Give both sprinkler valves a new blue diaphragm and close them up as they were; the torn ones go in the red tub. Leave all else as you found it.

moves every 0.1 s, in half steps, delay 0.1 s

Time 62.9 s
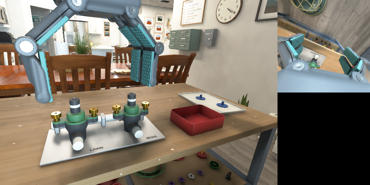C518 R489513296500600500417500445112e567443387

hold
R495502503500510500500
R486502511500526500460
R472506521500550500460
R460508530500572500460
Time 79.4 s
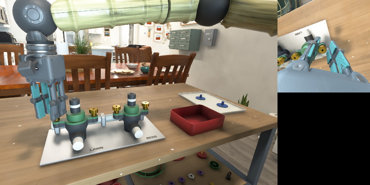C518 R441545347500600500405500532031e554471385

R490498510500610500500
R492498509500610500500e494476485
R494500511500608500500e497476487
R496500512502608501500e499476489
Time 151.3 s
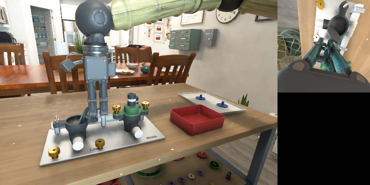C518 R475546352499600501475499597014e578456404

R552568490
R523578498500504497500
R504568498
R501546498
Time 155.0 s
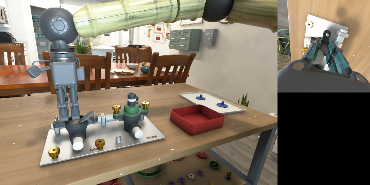C518 R451550354500600500463500593026e562466393

hold
hold
R500502500499500502483
hold
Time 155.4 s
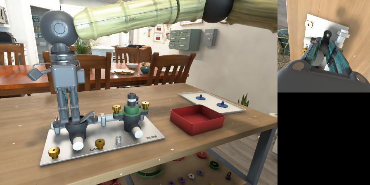C518 R451551354500600500463500593026e561467393

hold
hold
hold
hold
R500484500
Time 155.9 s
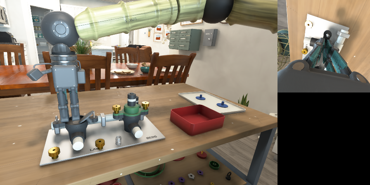C518 R451551354500600500463500593007e562468393

R500466500501500498540
R502452501501502498540
R503452500500506500540
R512466502500520500540
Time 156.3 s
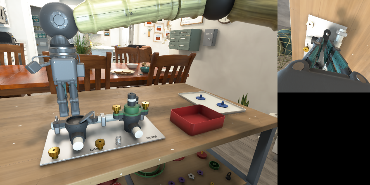C518 R451545354500600500464500593024e562464392

R520484501500534500524
R526496503500542500500
R527500504500546500500
R523502503500540500500
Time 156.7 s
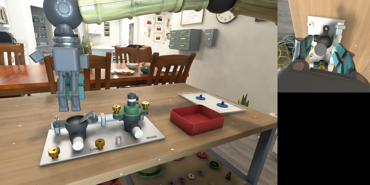C518 R455541354500600500485500599072e566459394

R517502501500528500500
R510502500500514500500
hold
R500500500
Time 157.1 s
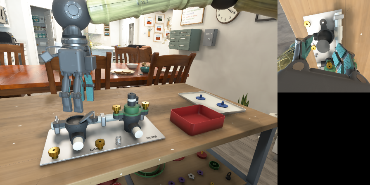C518 R459541355500600500507500600072e568456395

R498500499498500499500
hold
R500500500
hold
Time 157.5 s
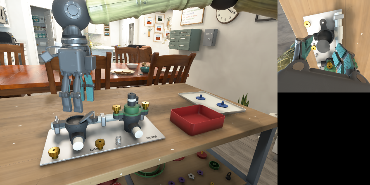C518 R459541355500600500507500600072e568456395

hold
hold
R500512500
R500524503
R500534503
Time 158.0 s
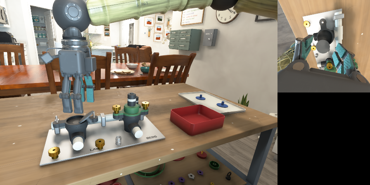C518 R459543355500600500507500600072e568457396

R499534502
R500528500
R501520498
R501512498
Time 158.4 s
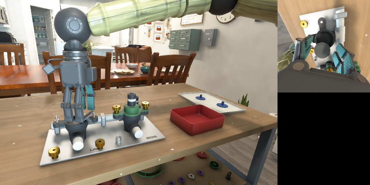C518 R459549355500600500507500600072e567460396

hold
hold
R500498500500500500476
hold
hold
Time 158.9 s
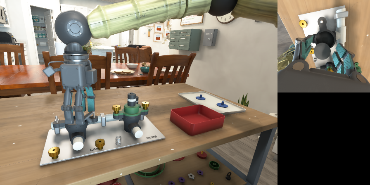C518 R459550355500600500507500600072e567461396

hold
hold
hold
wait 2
R500484500
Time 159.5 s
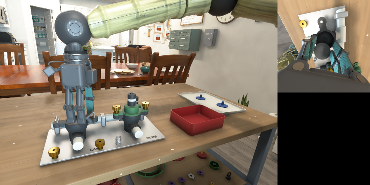C518 R459550355500600500507500600052e567461396

R500470500
R500458500
R502454501
R504436501
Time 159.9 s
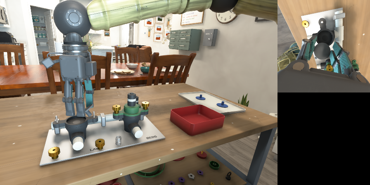C518 R459544355500600500507500600052e568459396

R512420504500498500500
R537424512500494500500
R562442522500492500500
R584468529500488500500
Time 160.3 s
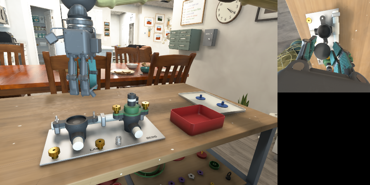C518 R464528357499600500505500600052e573450397

R598490535501486498500
R603502535500486497500
R604504537500486497500
R604506537500486497500
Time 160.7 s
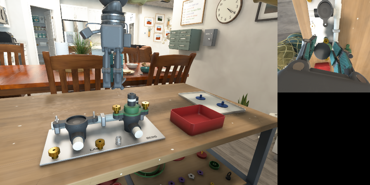C518 R485526364499600500495500600052e591445408

R605506536498484499500
R603506535498484499500
R605506536500486497500
R605506536500486497500
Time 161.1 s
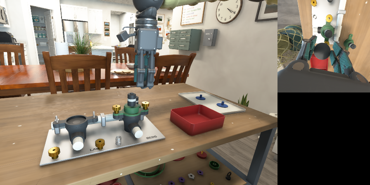C518 R507527372499600500483500599052e612444418

R603506535500486497500
R605506536500486497500
R603506537501484498500
R604506537500484500500e613520522
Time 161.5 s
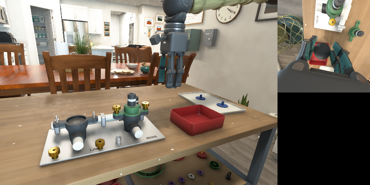C518 R530528380500600500473500596052e634445425

R603506535498486499500e613526519
R605510536500486497500
R600518535500486497500
R584538529500488497500
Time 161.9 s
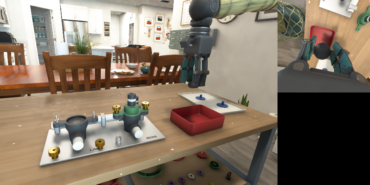C518 R552530387499600500462500593052e659449429

R562560522501490498500
R534580512e526546513
R513586503
R501570498
